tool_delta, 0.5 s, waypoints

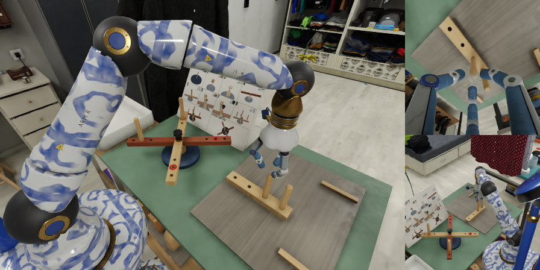R 174 429 385, -1 100 0, 93 1 -37, 32, tips 0 -24 146, 21 12 146, -21 12 147. Base. Camera 1419, -2 63 78, 100 4 0

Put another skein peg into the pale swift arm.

R499504566499500501501t500501500i500500500m500500500 B500500500
